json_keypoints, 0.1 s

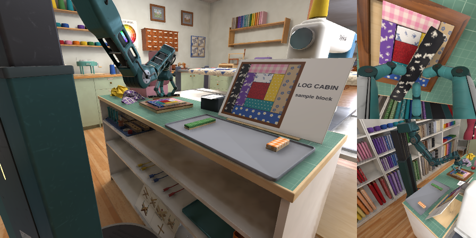R 574 31 70, -1 0 -100, -72 -70 1, 35, tips 0 -32 137, 20 11 135, -20 12 135. Base. Camera -315 -451 261, 87 39 -31, 41 -91 -1
{"arm": {"points": [575.6, 30.8, 190.1, 594.0, 50.0, 69.8, 554.4, 11.4, 70.3], "thumb": [0.0, -31.8, 136.8], "index": [19.8, 11.5, 135.0], "middle": [-20.0, 11.6, 134.9]}, "base": [0.0, 0.0, 0.000]}

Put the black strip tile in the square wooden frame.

{"arm": {"points": [616.7, 74.8, 188.0, 629.9, 91.2, 68.1, 604.7, 59.2, 67.9], "thumb": [0.0, -27.2, 134.6], "index": [17.1, 9.7, 133.4], "middle": [-17.5, 10.4, 133.5]}, "base": [-0.1, 0.0, 0.000]}
